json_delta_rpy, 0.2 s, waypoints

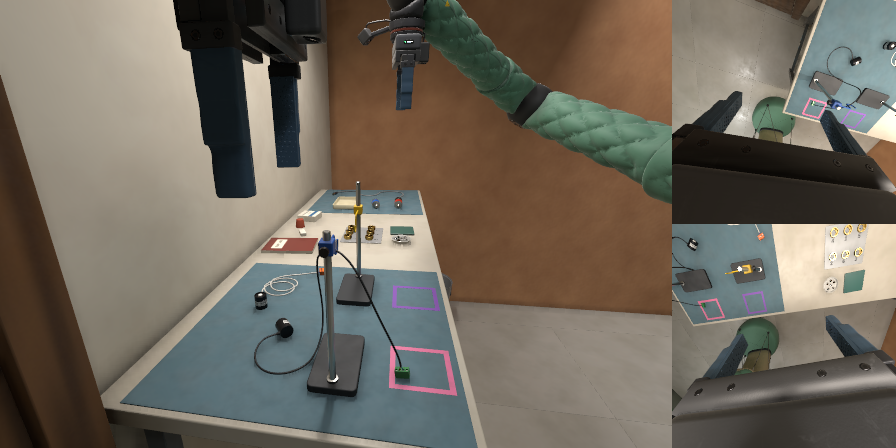R 601 -477 381, 2 0 -100, 1 -100 0, 110. L 738 43 328, 0 0 -100, 0 -100 0, 110. Base. Camera 662 279 357, 11 -95 -31, -99 -11 -3

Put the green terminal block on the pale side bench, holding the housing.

{"right": {"position": {"x": -3.4, "y": 45.7, "z": -16.0}, "rotation": {"roll": 0.2, "pitch": -2.4, "yaw": 1.0}, "grip": 0.87}, "left": {"position": {"x": 0.6, "y": 0.1, "z": -0.5}}, "base": {"forward": -0.2, "left": 0.0, "turn_left": 0.0}}
